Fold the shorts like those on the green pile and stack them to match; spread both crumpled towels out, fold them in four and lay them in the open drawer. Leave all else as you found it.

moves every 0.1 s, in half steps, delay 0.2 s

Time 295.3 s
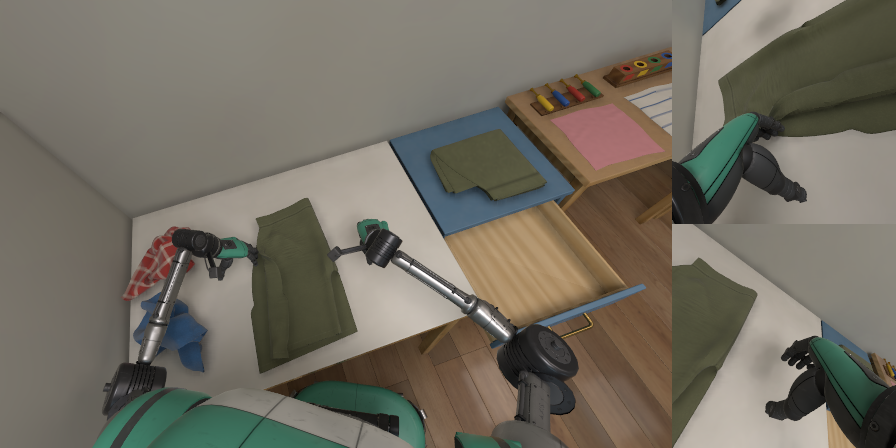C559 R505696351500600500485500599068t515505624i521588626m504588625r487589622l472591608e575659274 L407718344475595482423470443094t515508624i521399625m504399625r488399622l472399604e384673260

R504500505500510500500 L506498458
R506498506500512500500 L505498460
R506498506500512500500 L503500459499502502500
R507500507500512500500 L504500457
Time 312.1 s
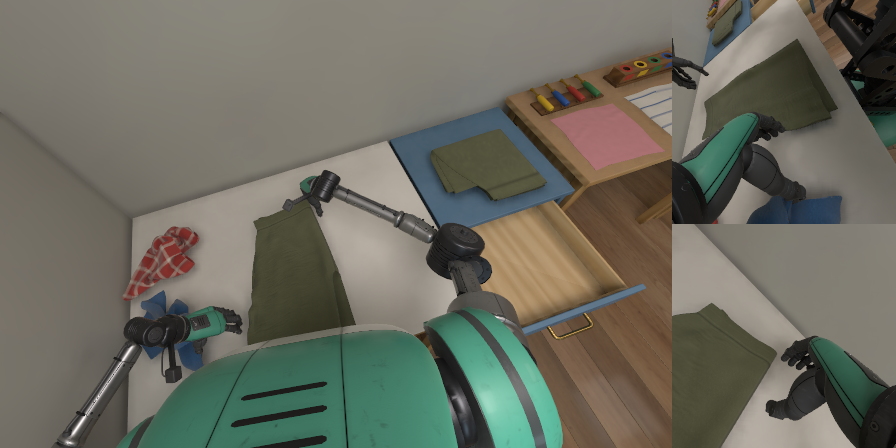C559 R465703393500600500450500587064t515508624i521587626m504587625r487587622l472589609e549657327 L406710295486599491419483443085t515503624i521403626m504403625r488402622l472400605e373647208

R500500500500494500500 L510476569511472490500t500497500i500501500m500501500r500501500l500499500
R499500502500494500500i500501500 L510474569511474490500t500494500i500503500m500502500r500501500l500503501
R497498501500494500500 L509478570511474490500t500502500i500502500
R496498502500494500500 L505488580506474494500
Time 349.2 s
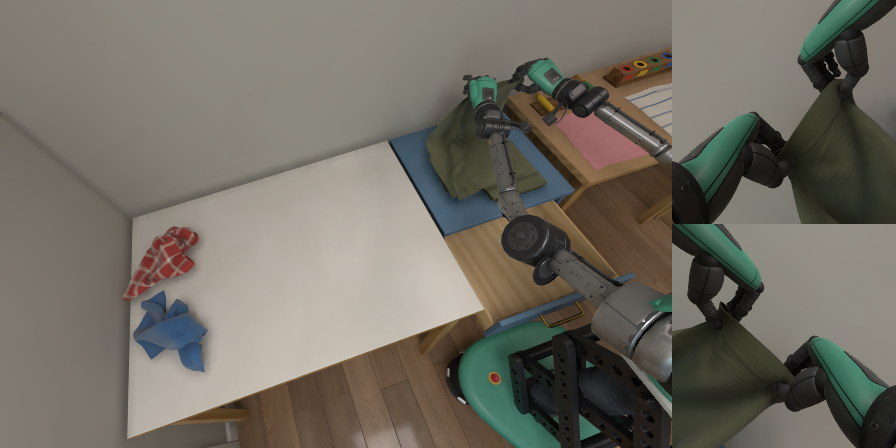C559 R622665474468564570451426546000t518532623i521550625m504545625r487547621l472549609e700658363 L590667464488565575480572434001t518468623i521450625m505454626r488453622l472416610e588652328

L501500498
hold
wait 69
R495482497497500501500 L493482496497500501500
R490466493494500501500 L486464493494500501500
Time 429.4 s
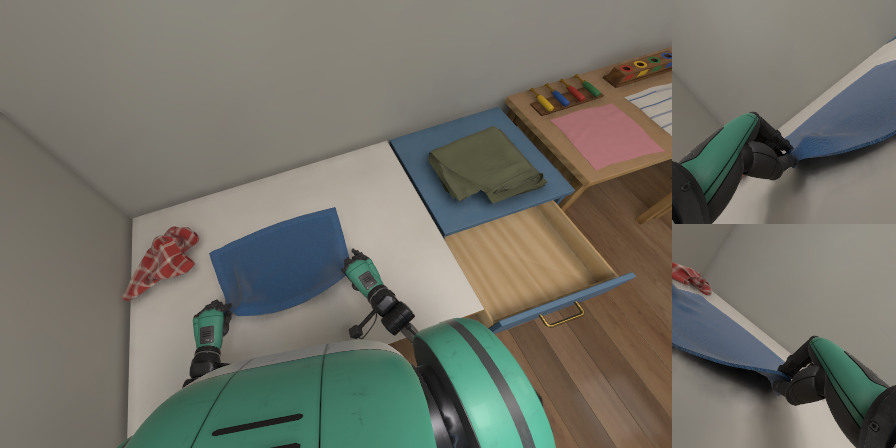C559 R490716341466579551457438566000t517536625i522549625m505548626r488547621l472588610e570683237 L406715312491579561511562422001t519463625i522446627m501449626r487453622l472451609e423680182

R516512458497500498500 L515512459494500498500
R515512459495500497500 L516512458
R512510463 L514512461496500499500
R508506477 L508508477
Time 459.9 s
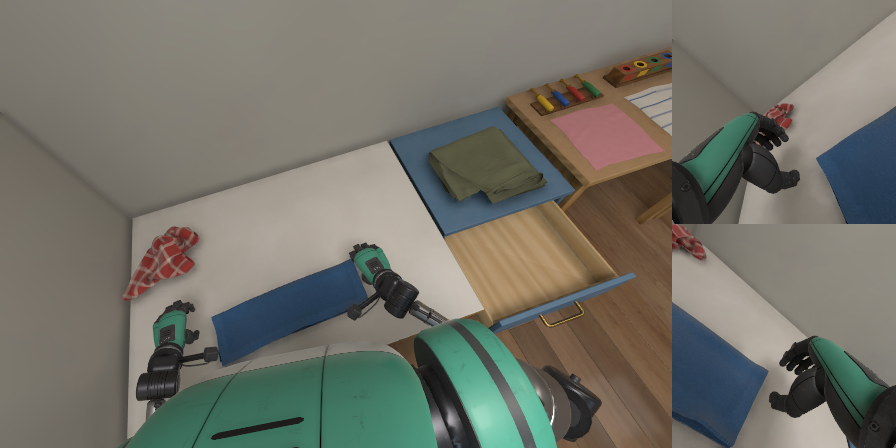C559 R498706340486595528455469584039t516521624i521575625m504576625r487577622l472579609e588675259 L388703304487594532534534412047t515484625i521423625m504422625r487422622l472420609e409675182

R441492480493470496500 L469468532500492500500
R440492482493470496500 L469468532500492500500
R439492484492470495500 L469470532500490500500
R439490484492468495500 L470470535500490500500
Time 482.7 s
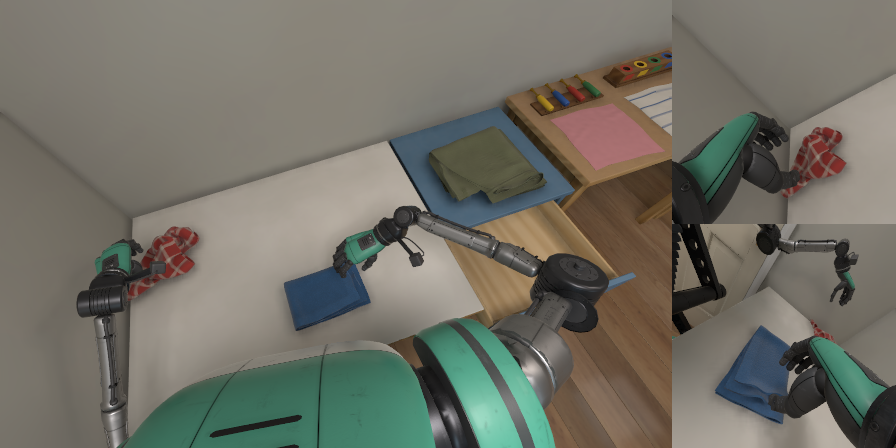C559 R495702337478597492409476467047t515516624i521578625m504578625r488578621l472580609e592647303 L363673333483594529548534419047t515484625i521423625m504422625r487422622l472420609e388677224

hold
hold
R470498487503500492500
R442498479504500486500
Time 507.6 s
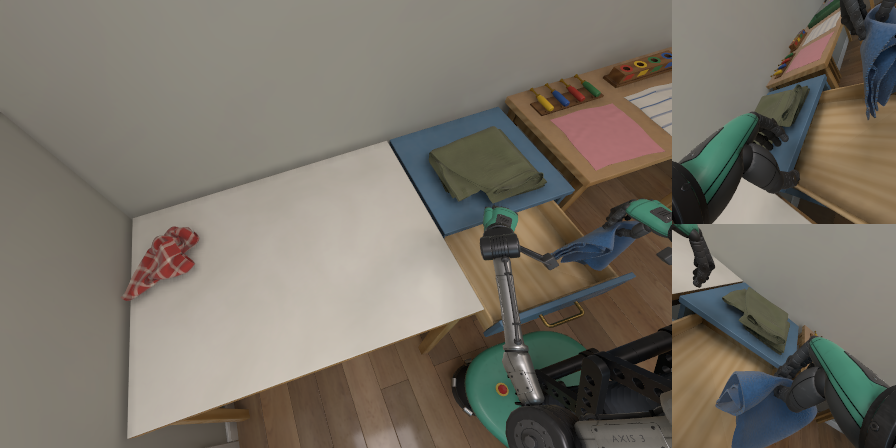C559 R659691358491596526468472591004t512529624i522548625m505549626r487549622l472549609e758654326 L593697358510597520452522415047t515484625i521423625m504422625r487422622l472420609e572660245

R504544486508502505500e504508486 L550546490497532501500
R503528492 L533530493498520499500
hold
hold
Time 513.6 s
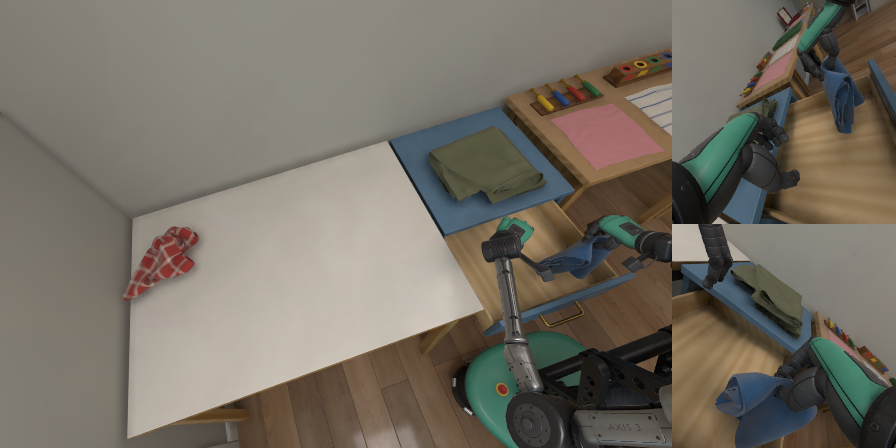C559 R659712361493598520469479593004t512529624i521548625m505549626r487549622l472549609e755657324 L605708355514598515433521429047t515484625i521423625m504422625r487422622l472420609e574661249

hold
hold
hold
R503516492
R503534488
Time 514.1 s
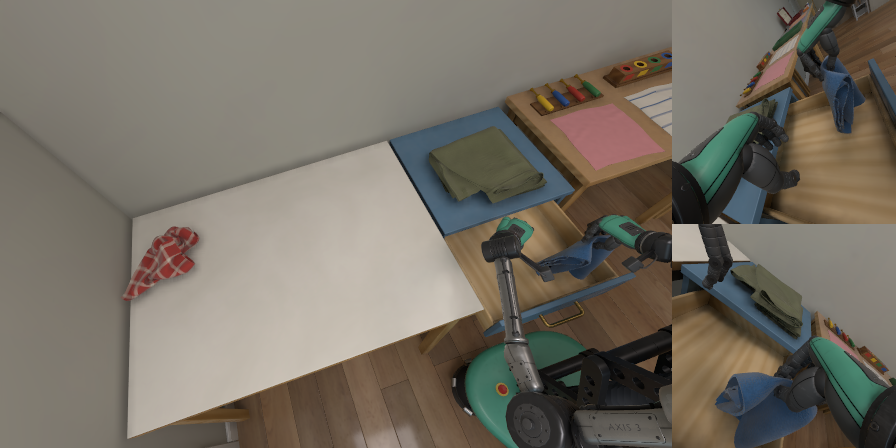C559 R659712361493598520469479593004t512529624i521548625m505549626r487549622l472549609e755657324 L605708355514598515433521429047t515484625i521423625m504422625r487422622l472420609e574661249

R501540496502500501500
R498536511503500502500
R493536522503500502500
R489534531505500503500
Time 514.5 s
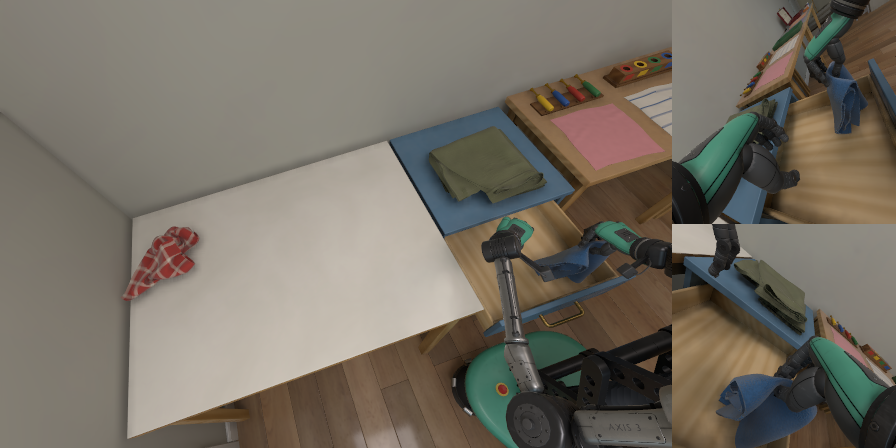C559 R659719360493598521469478593004t512529624i521548625m505549626r487549622l472549609e755659322 L605708355514598515433521429047t515484625i521423625m504422625r487422622l472420609e574661249

R487532534506500502500
R487530534508500503500
R488530533508500503500e478506507
R488530533508500503500
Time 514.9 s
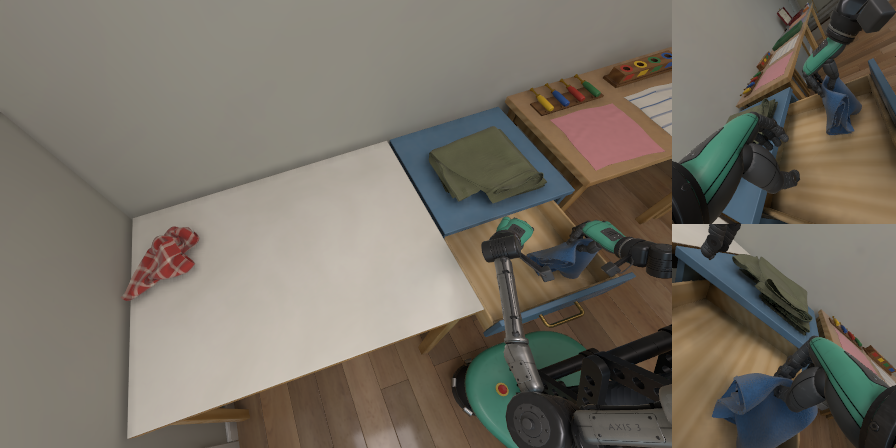C559 R657726367492597524469475592004t512529624i522548625m505549626r487549622l472549609e751661322 L605708355514598515433521429047t515484625i521423625m504422625r487422622l472420609e574661249

R490530534508500503500
R489528531508500503500
R494518520
hold
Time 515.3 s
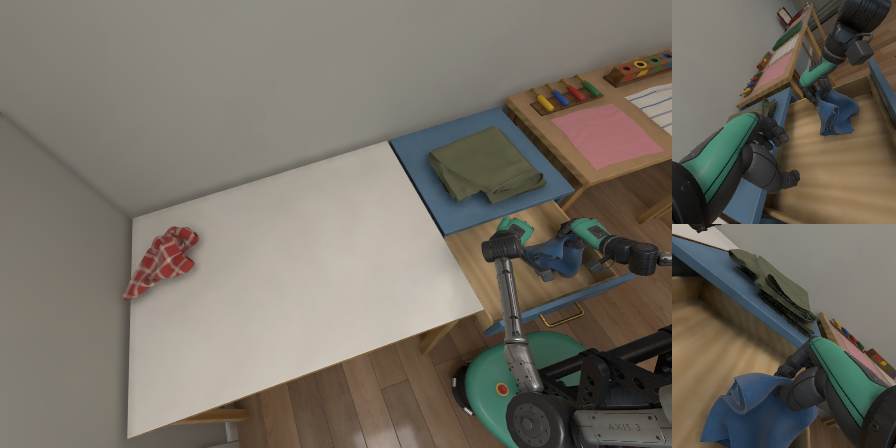C559 R655733374490595530470469590004t512530624i522548625m505549626r487549622l472549609e746662323 L605708355514598515433521429047t515484625i521423625m504422625r487422622l472420609e574661249

hold
hold
hold
hold
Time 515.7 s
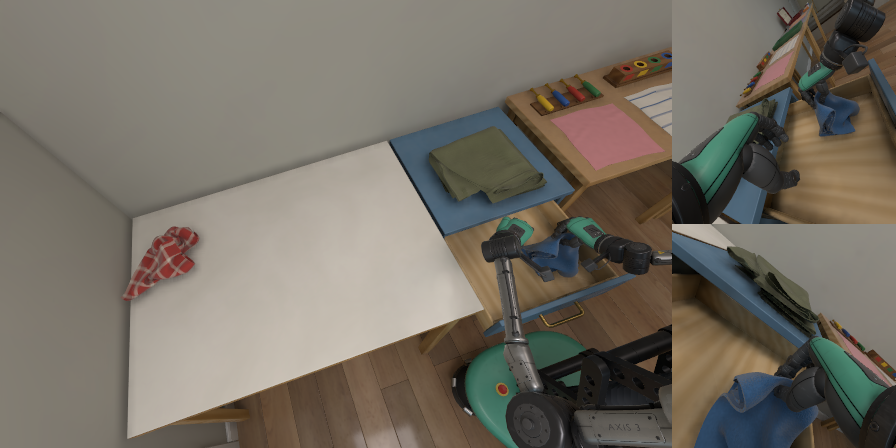C559 R654734376490595531470467590004t512530624i522548625m505549626r487549622l472549609e744663323 L605708355514598515433521429047t515484625i521423625m504422625r487422622l472420609e574661249

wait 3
R496510514502500501500
R490524529505500503500
R486528536506500502500
R486528536506500502500
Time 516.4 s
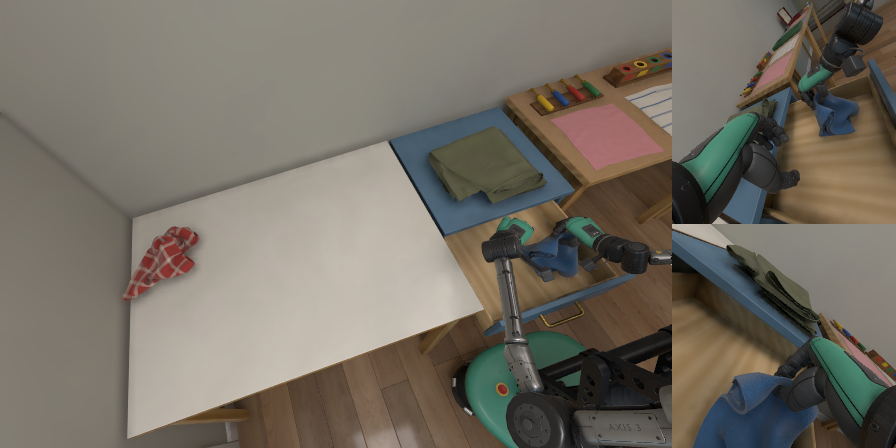C559 R653736378489594532470466589004t512530624i522548625m505549626r487549622l472549609e743663323 L605708355514598515433521429047t515484625i521423625m504422625r487422622l472420609e574661249

R486526536506500502500
R487528534507500504500
R488528533507500504500
R490530529506500502500e460502507
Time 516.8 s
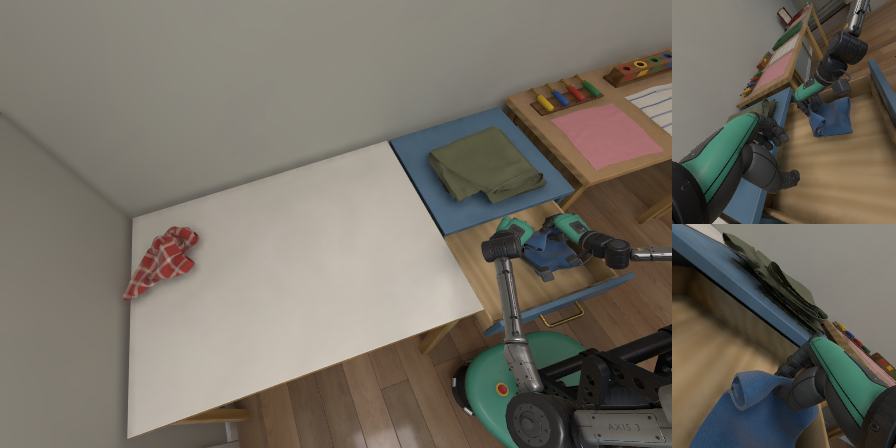C559 R650742386488593536470462588004t512530624i522548625m505550627r487549622l472549609e736665323 L605708355514598515433521429047t515484625i521423625m504422625r487422622l472420609e574661249

R490530529506500502500
R490530529506500502500
R489530531506502502500
R491528528506502502500
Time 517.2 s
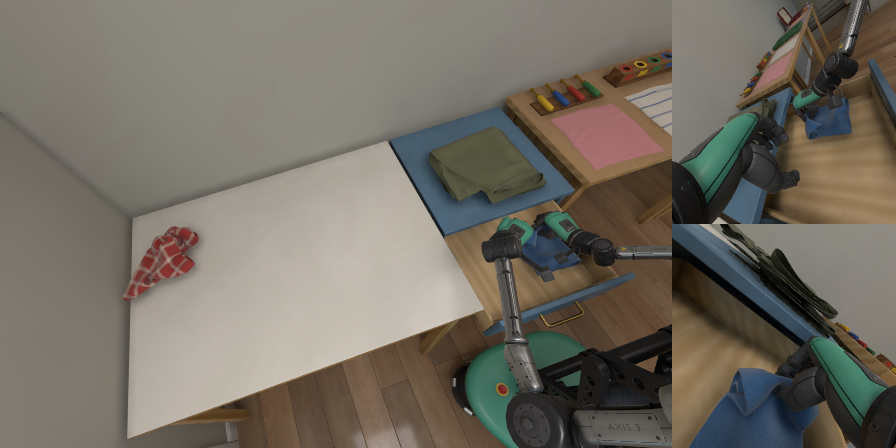C559 R648749393486591540471458586004t512530624i522548625m505550627r487549622l472549609e727666324 L605708355514598515433521429047t515484625i521423625m504422625r487422622l472420609e574662249

R493516517
R498504506502500501500
hold
hold
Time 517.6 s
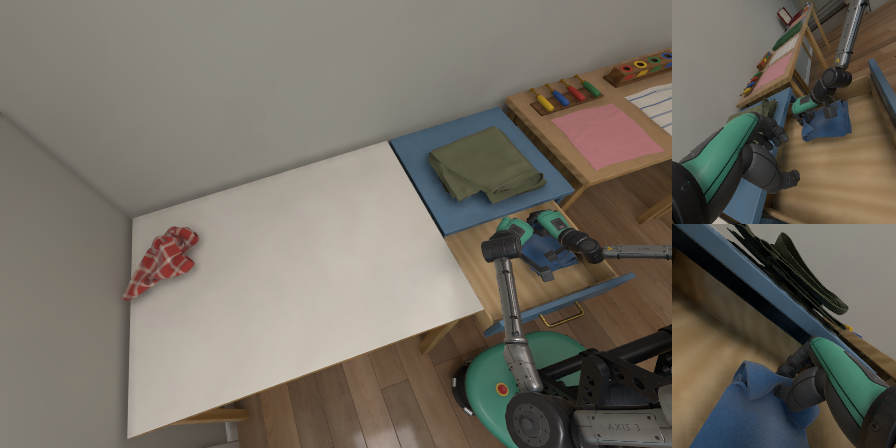C559 R646754398486589543472455585004t512530624i522549625m505550627r487549622l472549609e716666324 L605708355514598515433521429047t515484625i521423625m504422625r487422622l472420609e574662249

hold
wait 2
R499500497
hold
hold
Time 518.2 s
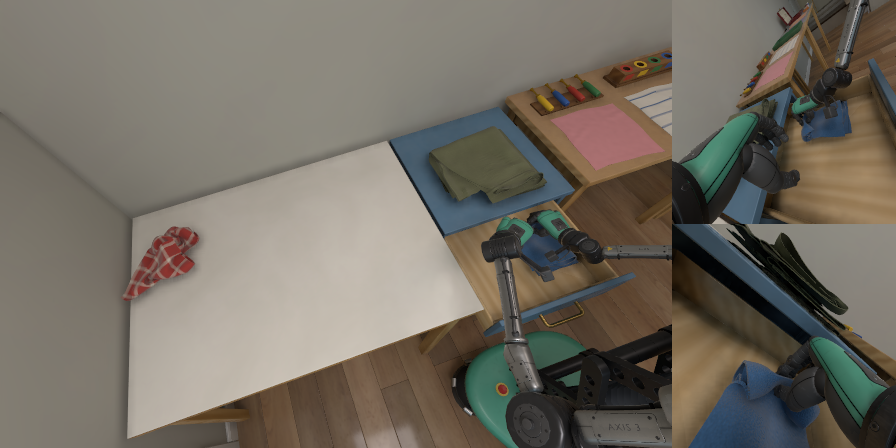C559 R647754398485589543472455585004t512530624i522549625m505550627r487549622l472549609e716666324 L605708355514598515433521429047t515484625i521423625m504422625r487422622l472420609e574662249

R500500500
hold
Ri499508502m499508500r501508500l499507500
Ri498508502l496513503
Ri498508502m500508500r502508500l496514503
Ri499508501m500508499r501508499l498515502
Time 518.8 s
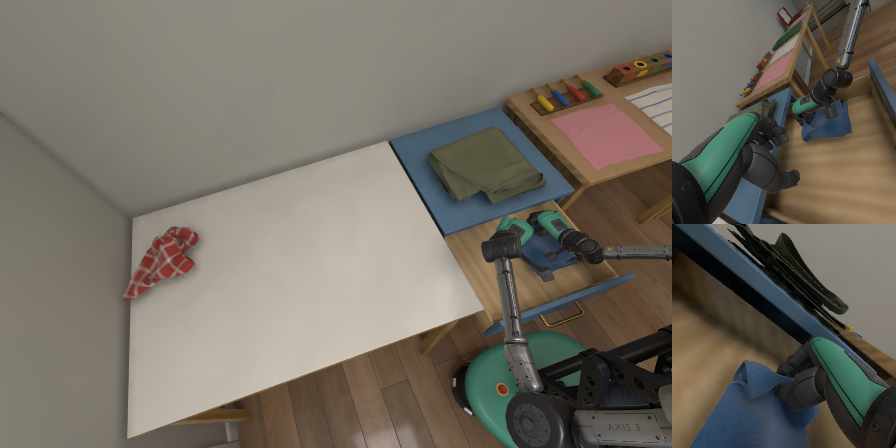C559 R647754398485589543472455585005t512532624i522552626m505553627r487551622l472551609e716666324 L605708355514598515433521429047t515484625i521423625m504422625r487422622l472420609e574662249

Ri500508500m500508498r501508499l500512500
Ri500508500m500508498r500509499l502510499
Ri500508500m500508498r500510500l503510498
Ri500508500m500509498r499511500l503511498
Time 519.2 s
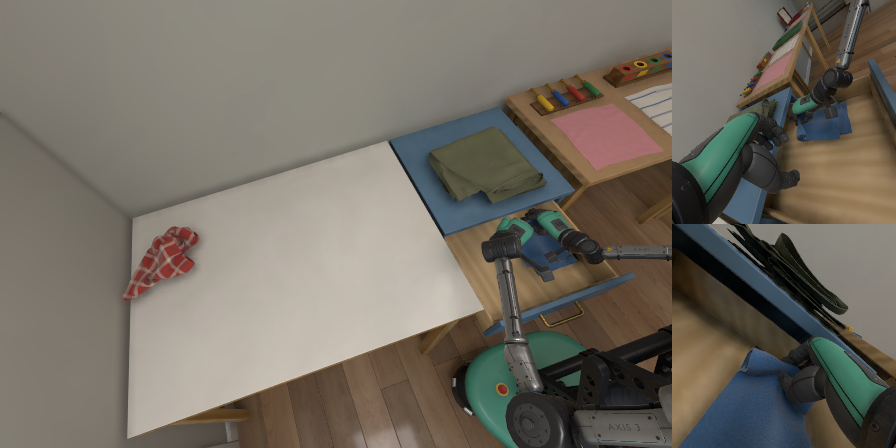C559 R647754398485589543472454584007t516551618i521575629m504571628r488564622l469570612e716666324 L605708355514598515433521429047t515484625i521423625m504422625r487422622l472420609e574662249

Ri500508499r499512500l502510498
Ri500508498r499509499
Ri500508498
Ri500503499
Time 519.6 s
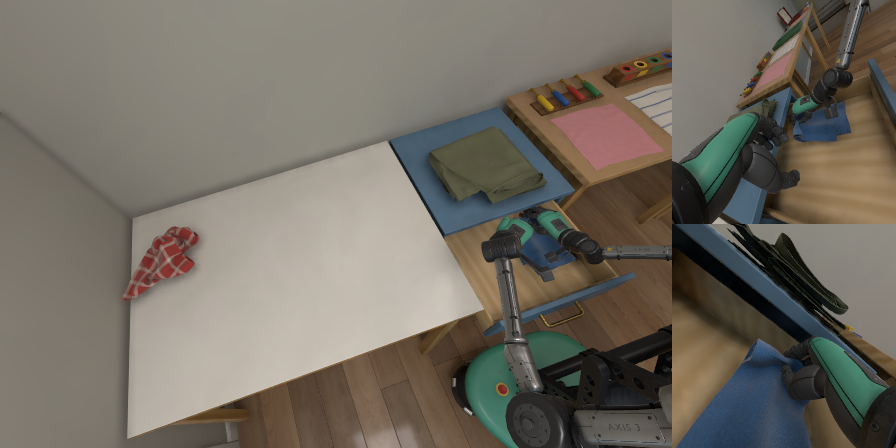C559 R647754398485589543472454584009t518563611i521590628m504583626r488578622l472583610e716666324 L605708355514598515433521429047t515484625i521423625m504422625r487422622l472420609e574662249

Ri500498500
hold
Ri500496500
Rt494479514i500501499m500506500r500508500l501501500
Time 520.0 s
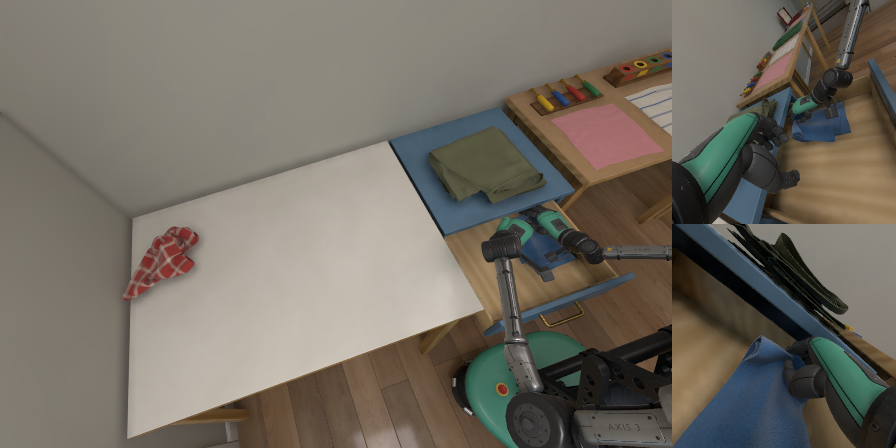C559 R647754398485589543472454584008t519568607i521597626m504584626r487583621l473586609e716666324 L605708355514598515433521429047t515484625i521423625m504422625r487422622l472420609e574662249

Rt492476513i500500499
Rt492481509i500499499l501502500
Rt494487504l500502500
Rt496484503l499503499
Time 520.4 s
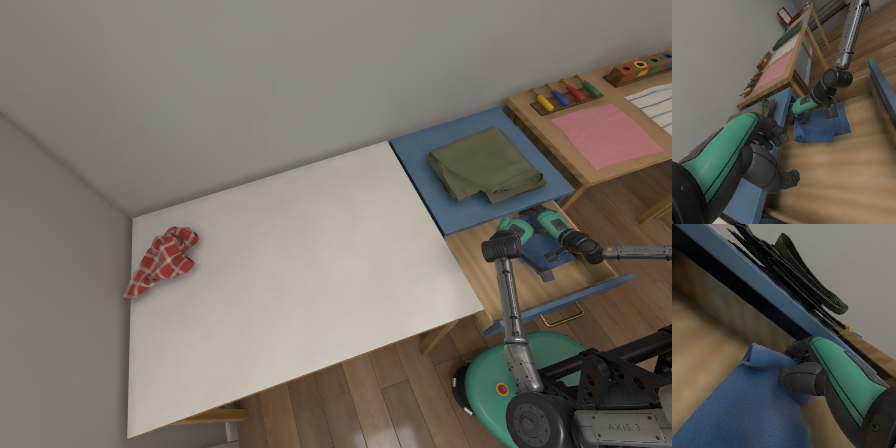C559 R647754398485589543472454584024t515553618i521595626m504589626r487589621l473587609e716666324 L605708355514598515433521429047t515484625i521423625m504422625r487422622l472420609e574662249

Rt499478504l499504499
Rt500480502l499504499
hold
hold
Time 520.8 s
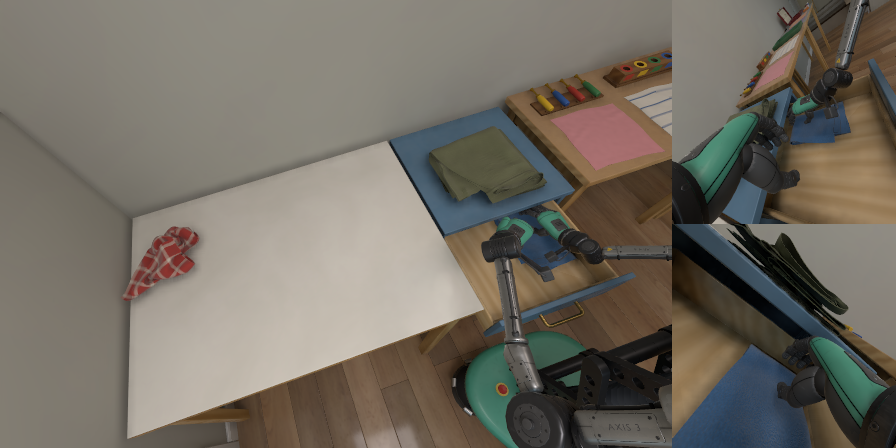C559 R647754398485589543472454584044t510533623i521593625m504590626r487591621l473590609e716666324 L605708355514598515433521429047t515484625i521423625m504422625r487422622l472420609e574662249

hold
hold
R499490480497500498500
R495482461492500497500
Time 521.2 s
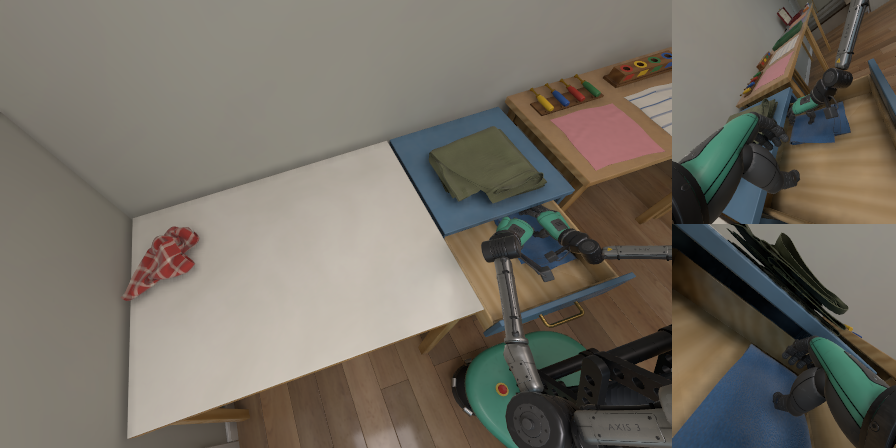C559 R647754398485589543472454585056t510521624i521593625m504590626r487591621l472593608e716666324 L605708355514598515433521429047t515484625i521423625m504422625r487422622l472420609e574662249

R482486450489500498500
R469496449488500497500
R462500449487500494500
R460502448487500494500
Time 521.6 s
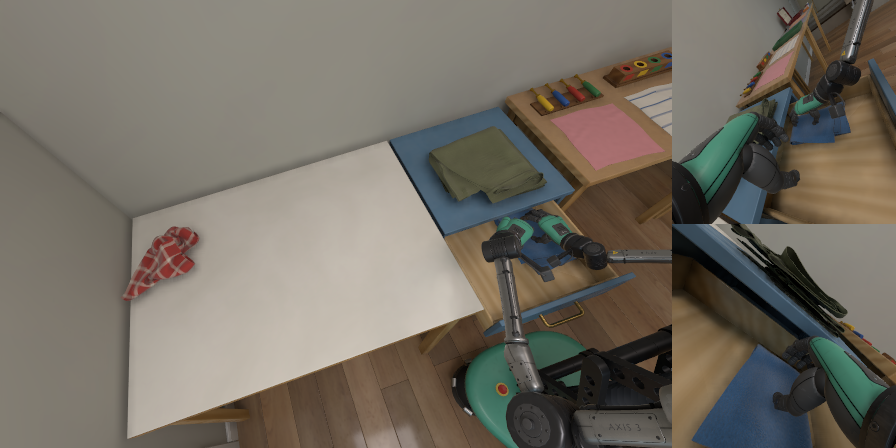C559 R644752389487592538471460587056t510520624i521593625m504590626r487591621l472593608e721667323 L605708355514598515433521429047t515484625i521423625m504422625r487422622l472420609e574662249

R460502448486500496500e481502492
R464502453488500497500
R478500471492500497500
R492502487
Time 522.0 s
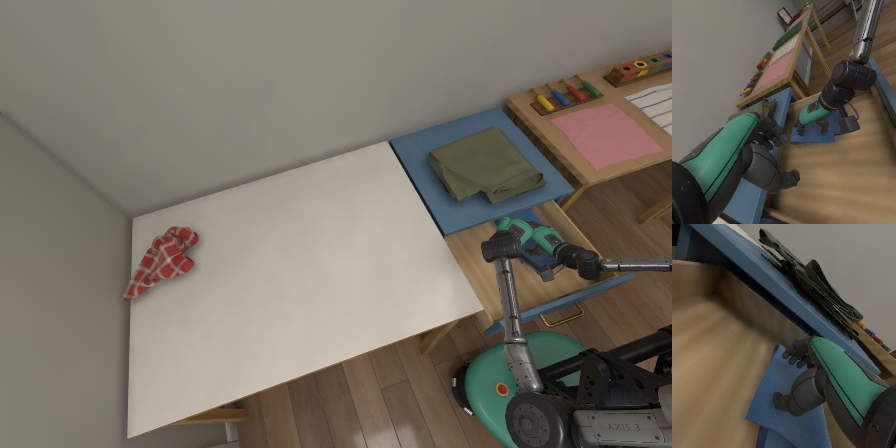C559 R636752378490595528470470591056t510520624i521593625m504590626r487591621l472593608e718668320 L605708355514598515433521429047t515484625i521423625m504422625r487422622l472420609e574662249

R498500499
hold
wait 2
R496510495
R493520493
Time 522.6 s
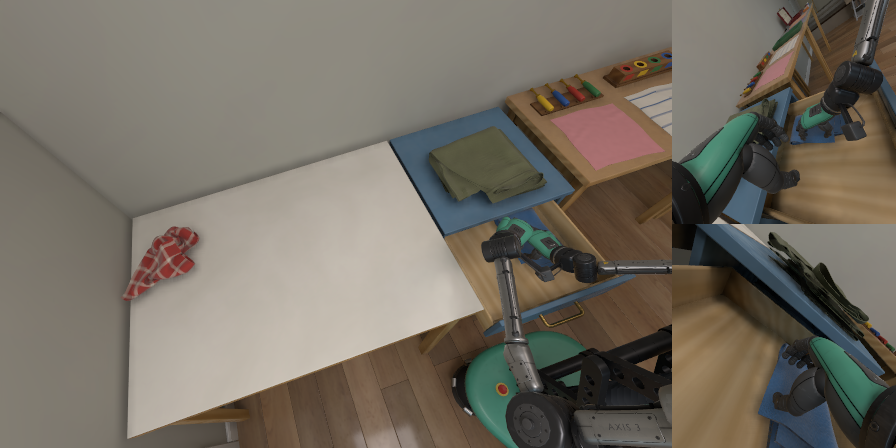C559 R634753375491596526470473591056t510520624i521593625m504590626r487591621l472593608e716668319 L605708355514598515433521429047t515484625i521423625m504422625r487422622l472420609e574662249

R494520494
R497514498
R501512498
R500508500
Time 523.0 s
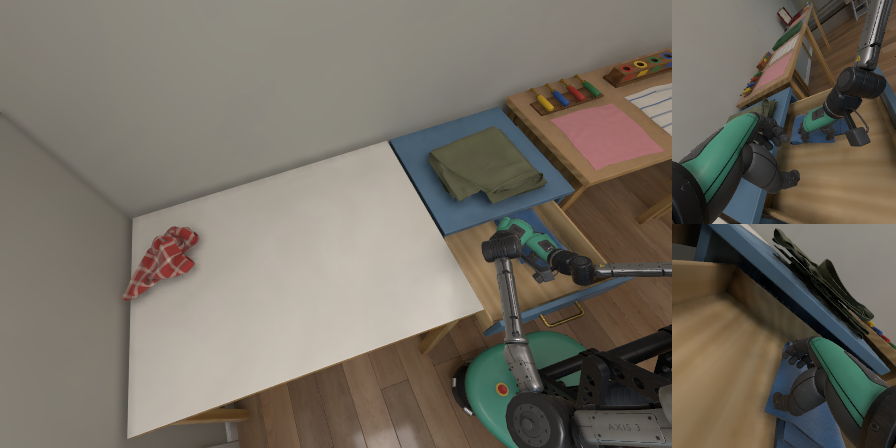C559 R633756374491596526470472591056t510520624i521593625m504590626r487591621l472593608e712669318 L605708355514598515433521429047t515484625i521423625m504422625r487422622l472420609e574662249

R500504500
hold
hold
R501504498
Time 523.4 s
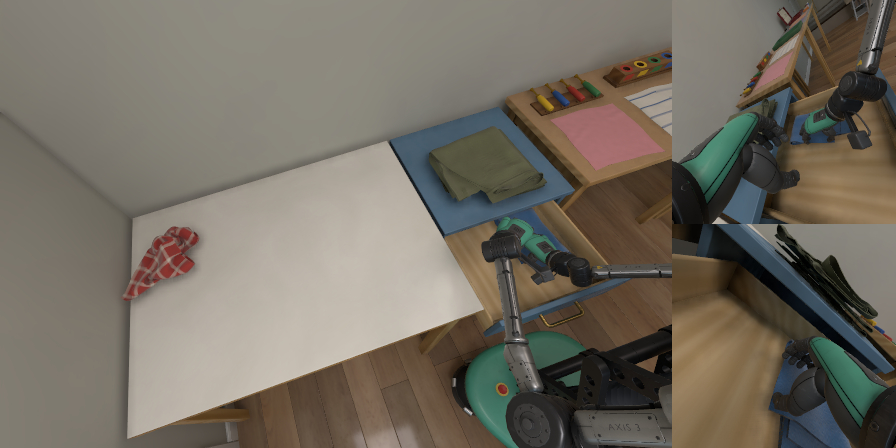C559 R633758374491596526470472591056t510520624i521593625m504590626r487591621l472593608e711669317 L605708355514598515433521429047t515484625i521423625m504422625r487422622l472420609e574662249

R501508498
hold
hold
hold
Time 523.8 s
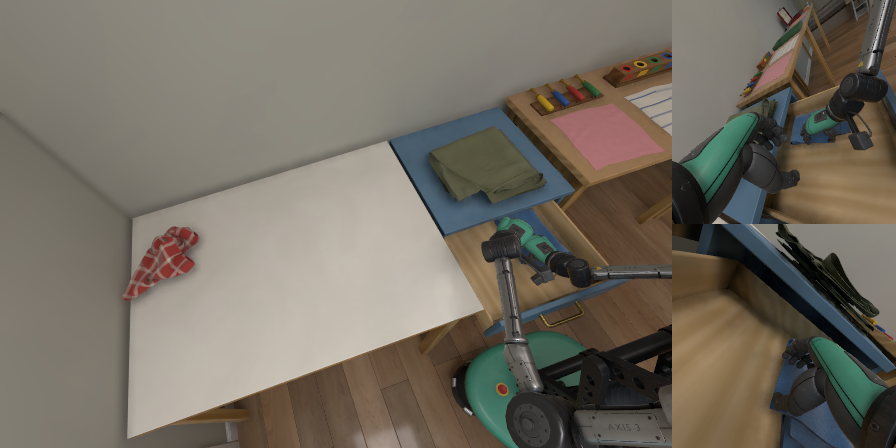C559 R633759374491596526470473591056t510520624i521593625m504590626r487591621l472593608e710669317 L605708355514598515433521429047t515484625i521423625m504422625r487422622l472420609e574662249

R500502500
R500504500
hold
R500500500
hold
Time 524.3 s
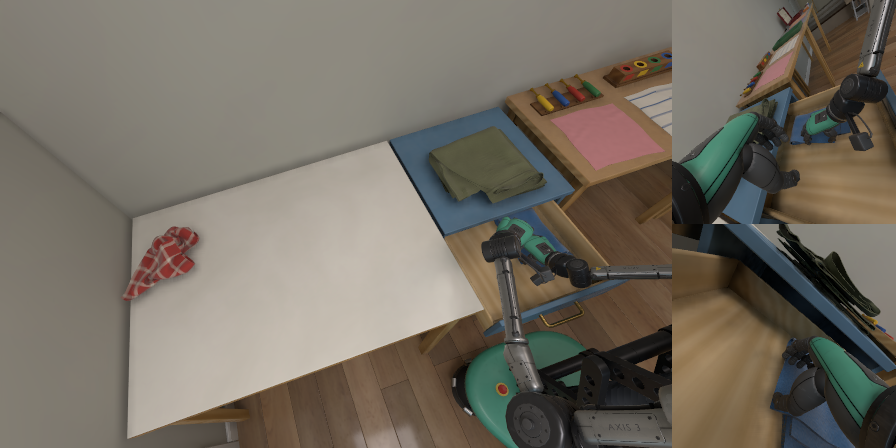C559 R633759374491596526470472591056t510520624i521593625m504590626r487591621l472593608e709669317 L605708355514598515433521429047t515484625i521423625m504422625r487422622l472420609e574662249

hold
R500504500
R500506500
hold
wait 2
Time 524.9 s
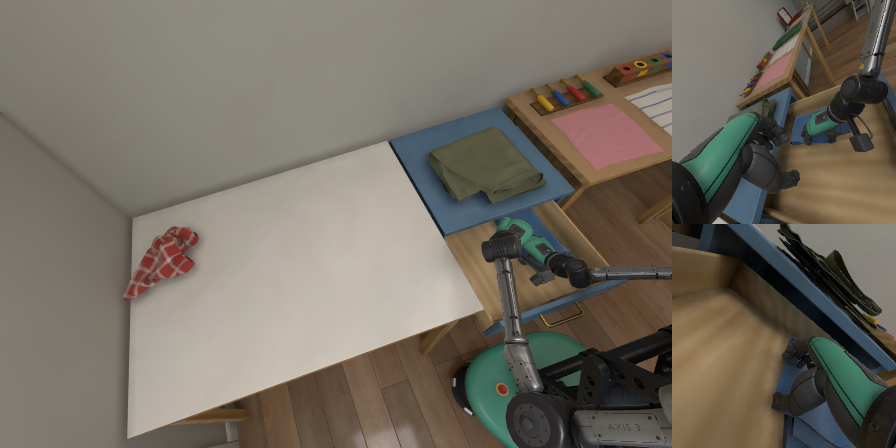C559 R633760374491596526470472591056t510520624i521593625m504590626r487591621l472593608e708668317 L605708355514598515433521429047t515484625i521423625m504422625r487422622l472420609e574662249

R504500493
R506500487
R507500486
R506500487
R507500486
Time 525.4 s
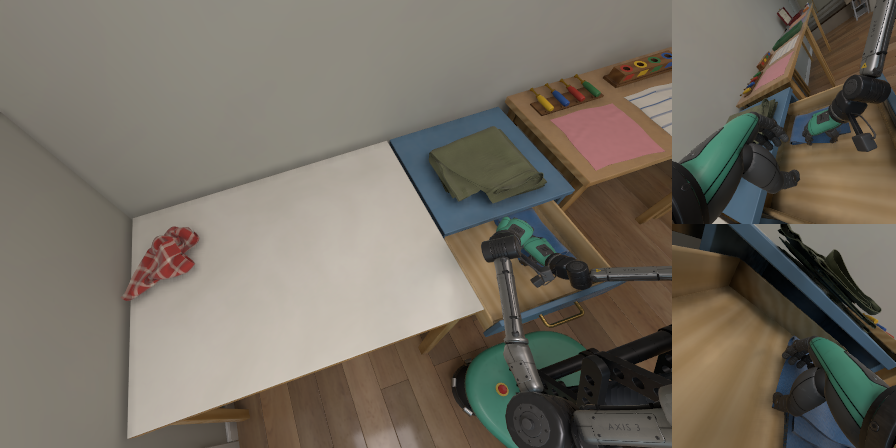C559 R633760373491596526470472591056t510520624i521593625m504590626r487591621l472593608e709669316 L605708355514598515433521429047t515484625i521423625m504422625r487422622l472420609e574662249

R507500486
R506498487
R506498487
R505500484
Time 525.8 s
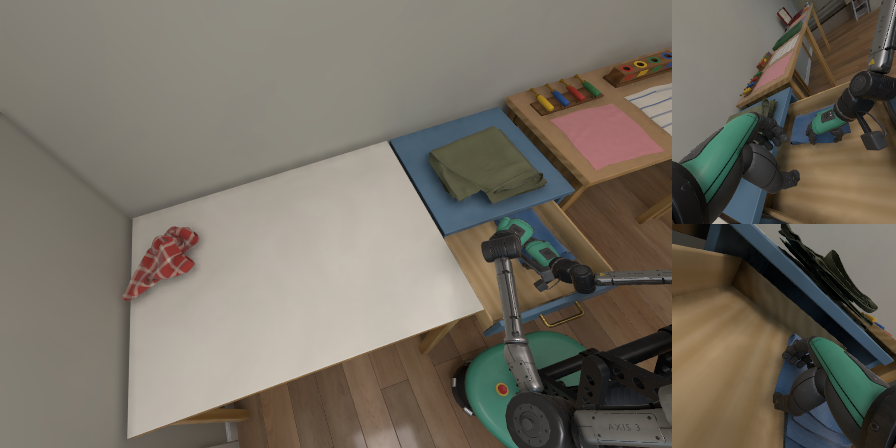C559 R635760370491596526470472591056t510520624i521593625m504590626r487591621l472593608e712670315 L605708355514598515433521429047t515484625i521423625m504422625r487422622l472420609e574662249

R506502487
R503500492
hold
hold
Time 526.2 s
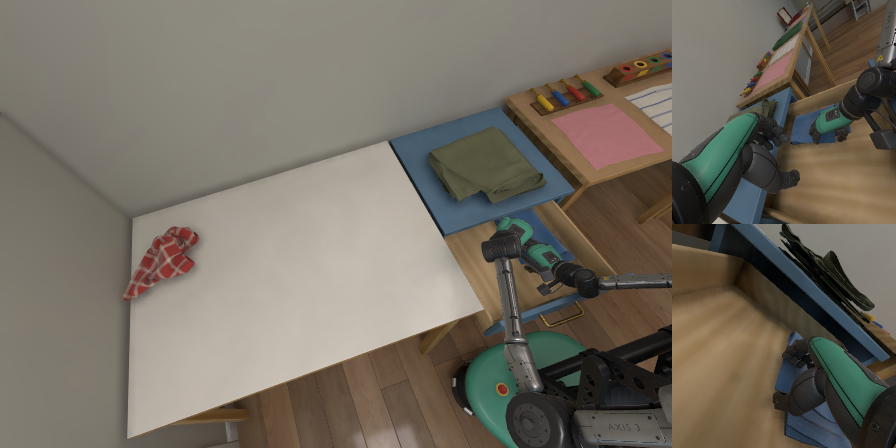C559 R636760367491596526470472591056t510520624i521593625m504590626r487591621l472593608e714670314 L605708355514598515433521429047t515484625i521423625m504422625r487422622l472420609e574662249

hold
R501486498
R503472499
R504462512492500497500e529494521
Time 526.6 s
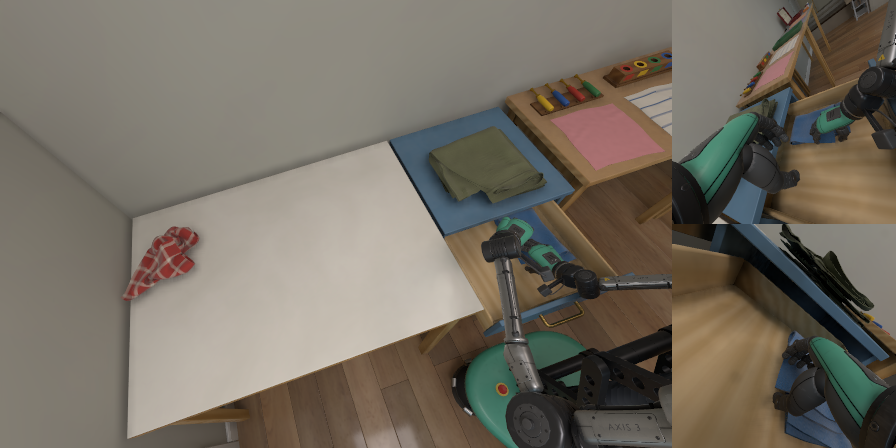C559 R636760366491596526470472591056t510520624i521593625m504590626r487591621l472593608e715671314 L605708355514598515433521429047t515484625i521423625m504422625r487422622l472420609e574662249

R502462525486500496500
R500474522
hold
R500498500498500499500
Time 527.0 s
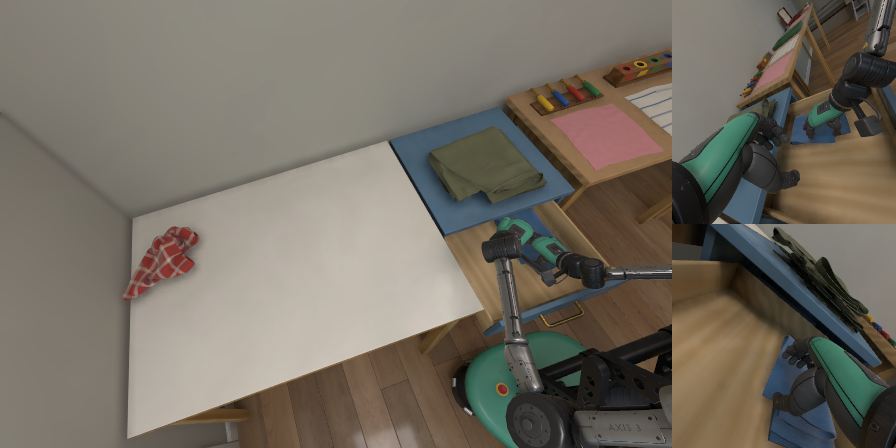C559 R637753369493598521469478593056t510520624i521593625m504590626r487591621l472593608e720670318 L605708355514598515433521429047t515484625i521423625m504422625r487422622l472420609e574662249

hold
hold
hold
Rt514506501i500509498m500504500r500501500
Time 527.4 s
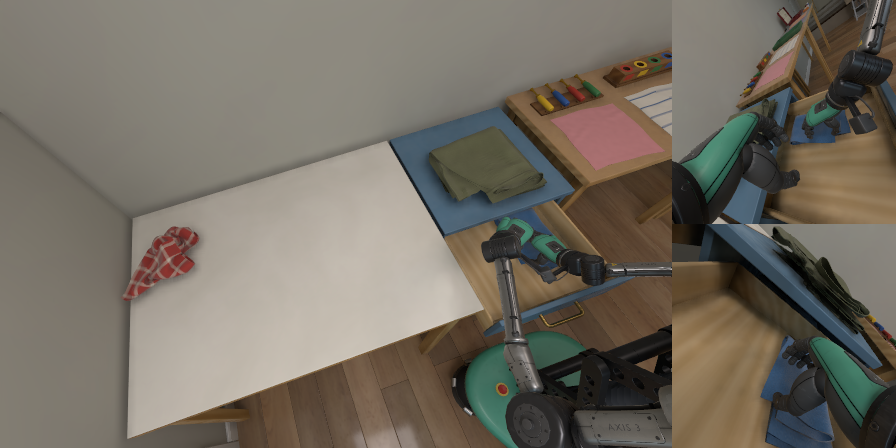C559 R637752369493598519469479593056t510520624i521593625m504590626r487591621l472593608e720669318 L605708355514598515433521429047t515484625i521423625m504422625r487422622l472420609e574662249

Rt541524495i502522493m500516500r500510500l499503499
R500500500t554544480i504537483m500540494r498529494l495512494
Rt542558463i505536478m501548485r497538487l492519489
Rt507561456i503522484m501537482r496539479l491523483
Rt489542468i501510492r497524483l492521481
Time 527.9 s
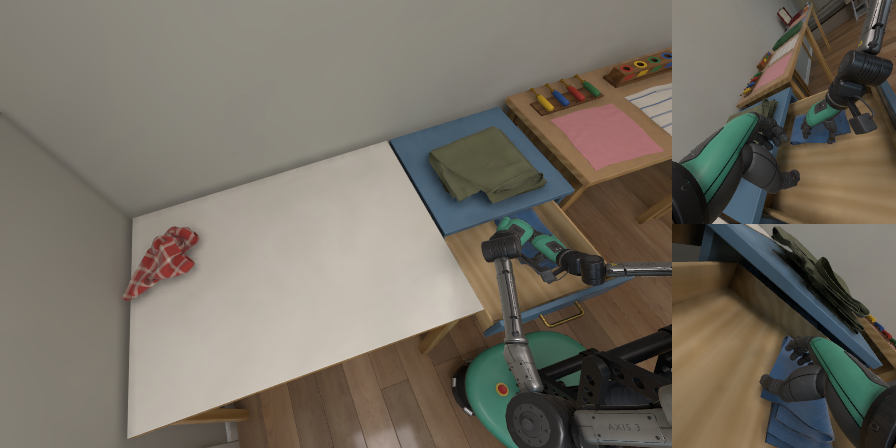C559 R637752369493598519469479593057t550542620i523617618m504610626r487604621l471597606e720669318 L605708355514598515433521429047t515484625i521423625m504422625r487422622l472420609e574662249

Rt488520485i500505495m500510491r499509493l496508492
Rt497502499i497492507m499498502r500499501l499502497
Rt497487508i491463524m499456519r501477515l501491507
Rt489472513i491432525m500410503r504426513l505458516
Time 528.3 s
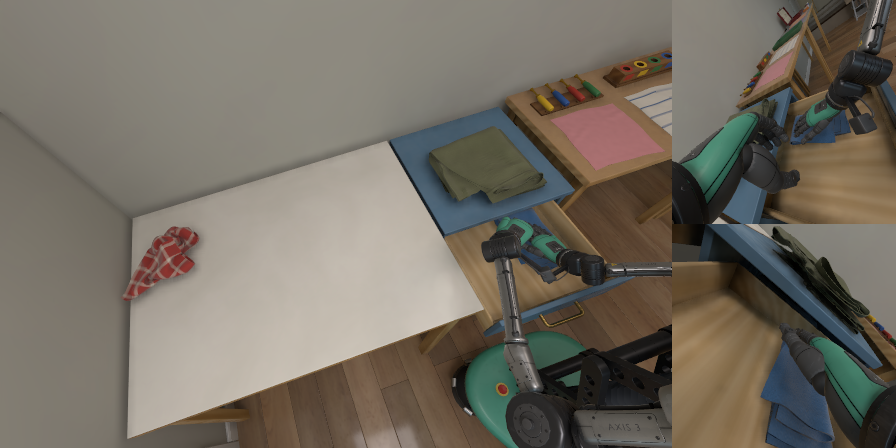C559 R636752370493598519469479593028t560602575i526641600m505648607r483642600l461621588e720669318 L605708355514598515433521429047t515484625i521423625m504422625r487422622l472420609e574662249

Rt477460508i495430513m502408465r506406476l513427497
Rt468456498i500448500m503444453r506430450l515432467
Rt476469494m502484470r503474455l504463457
Rt486484496i501489497m501497491l505492476
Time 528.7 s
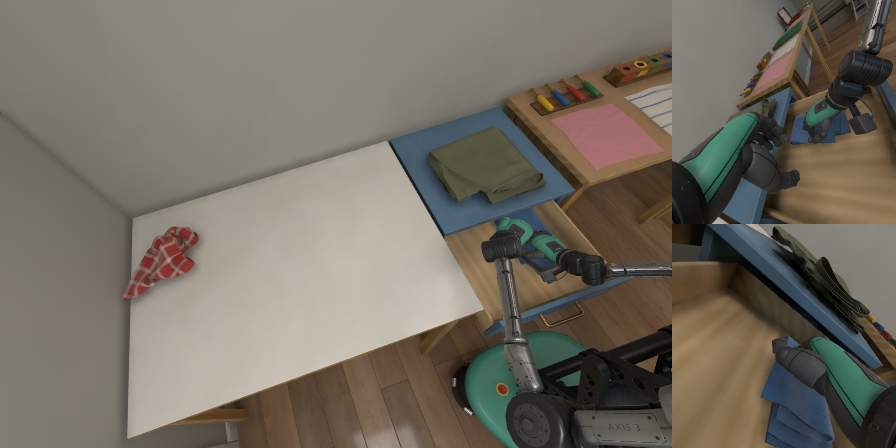C559 R637752370493598519469479593000t547577588i516576629m504560609r487566612l473575603e720669318 L605708355514598515433521429047t515484625i521423625m504422625r487422622l472420609e574662249

Rt495496497i500497499m500499494r500500494l503501491
R500502500t498498499i500498499m500500495l502501496
R502514497t498498499
R505526492t498499498i500499500
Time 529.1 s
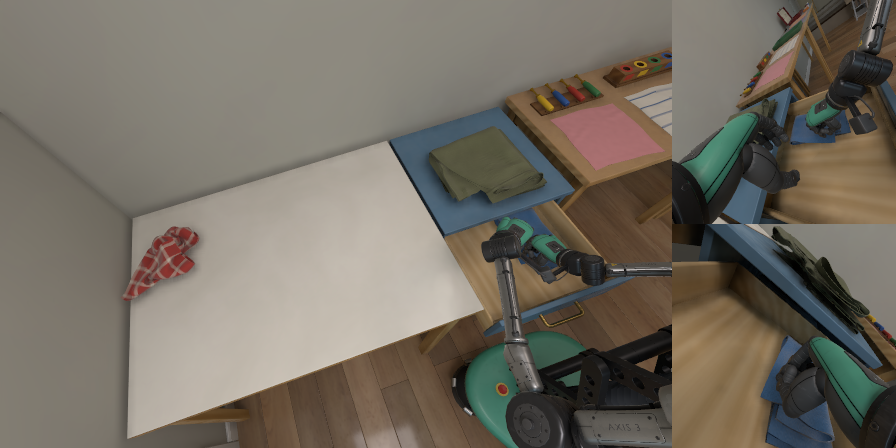C559 R637752369493598519469479593000t523546583i517549625m506543578r490540567l477538563e720669318 L605708355514598515433521429047t515484625i521423625m504422625r487422622l472420609e574662249

R509532489
R507530490t499500499i500498500
R504524493i500499500
R501518498
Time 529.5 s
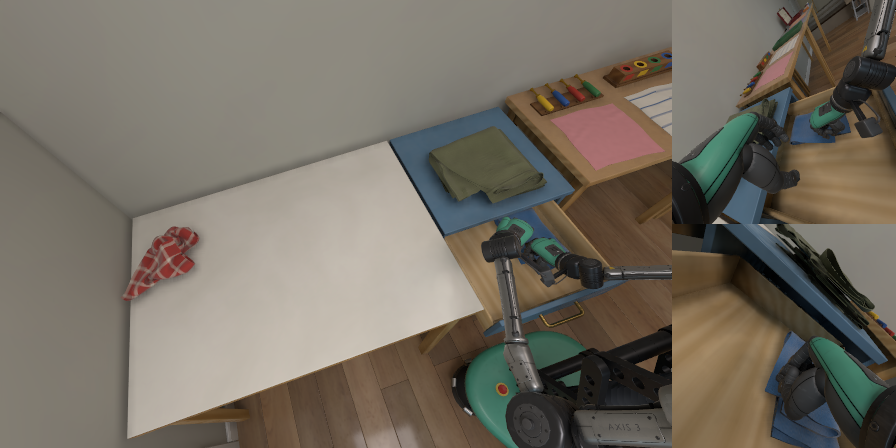C559 R638757368493598520469479593000t521545581i517549625m506544574r490540566l478539559e719670317 L605708355514598515433521429047t515484625i521423625m504422625r487422622l472420609e574662249

R500514500
R500510500
R500506500
hold
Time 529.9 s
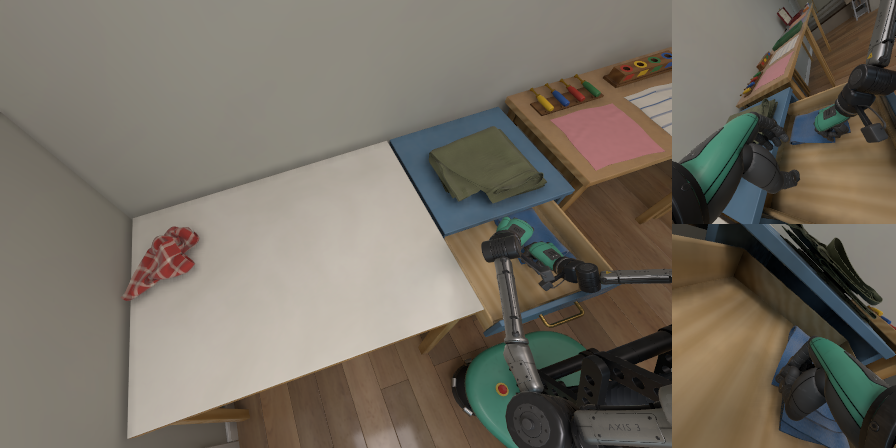C559 R638761368493598519469479593000t521544580i517547624m506544574r490540566l478539559e716670316 L605708355514598515433521429047t515484625i521423625m504422625r487422622l472420609e574662249

R500500500
hold
R501500498
R504500493
R506500487
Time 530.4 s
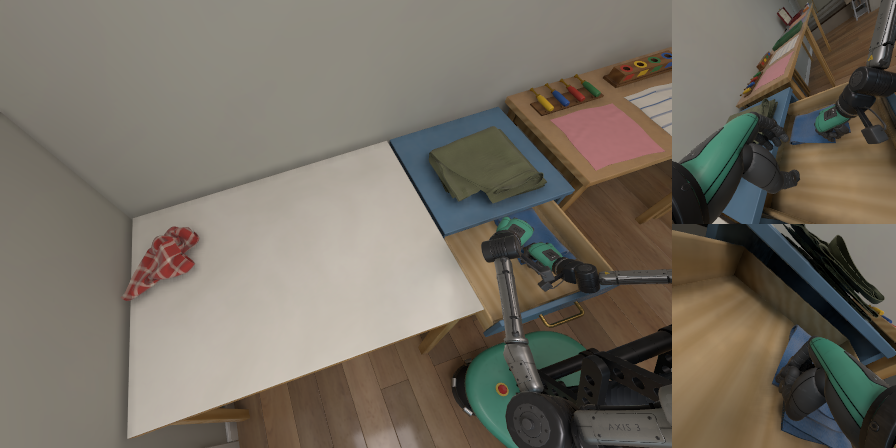C559 R638762368493598520469479593000t521544580i517547624m506544574r490540566l478539559e715670315 L605708355514598515433521429047t515484625i521423625m504422625r487422622l472420609e574662249

R507500486
R507498486
R509498487
R507500486
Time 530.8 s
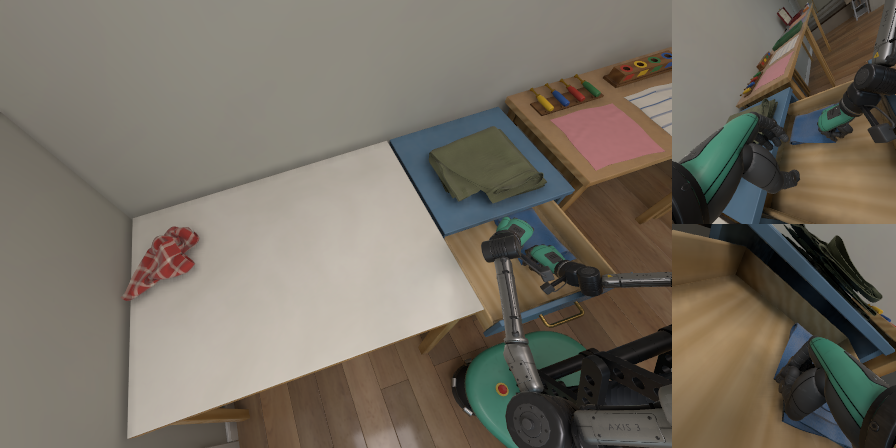C559 R639762365493598519469479593000t521544580i517547624m506544574r490540566l478539559e717671315 L605708355514598515433521429047t515484625i521423625m504422625r487422622l472420609e574662249

R507500486
R507500486
R507500486
R506500487
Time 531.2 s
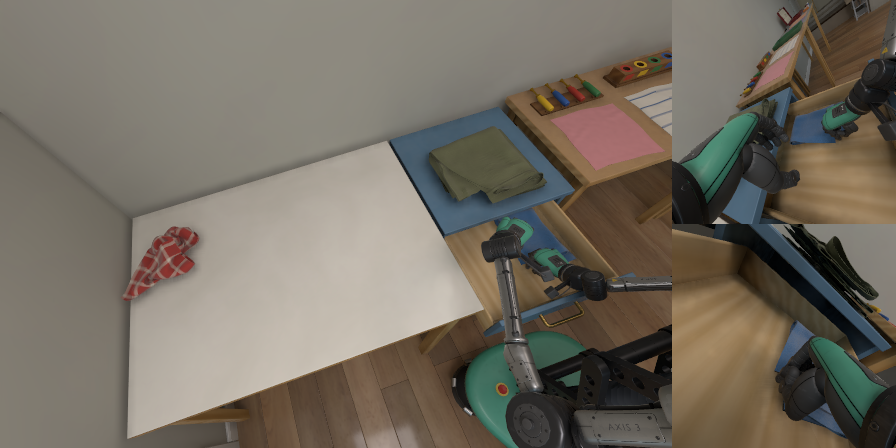C559 R641762362493598520469479593000t521544580i517547624m506544574r490540566l478539559e719671313 L605708355514598515433521429047t515484625i521423625m504422625r487422622l472420609e574662249

R503500492
hold
hold
R500498500
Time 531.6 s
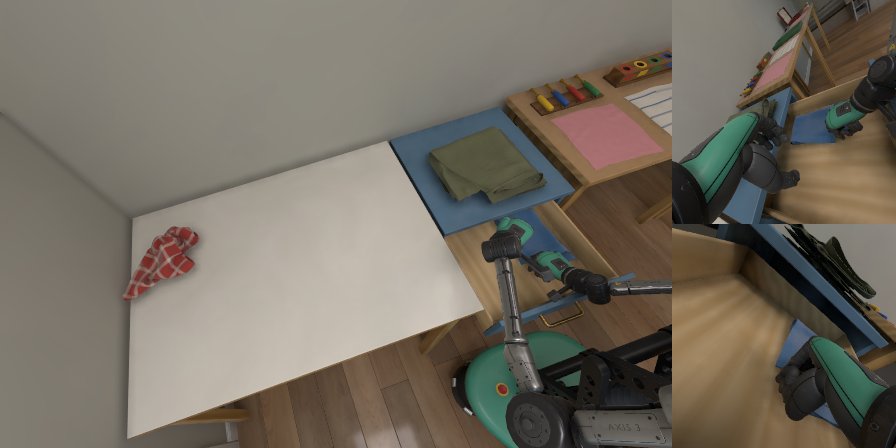C559 R642762360493598520469479593000t521544580i517547624m506544574r490540566l478539559e721672312 L605708355514598515433521429047t515484625i521423625m504422625r487422622l472420609e574662249

hold
hold
R496482509
R489466521e507492522
R481472540
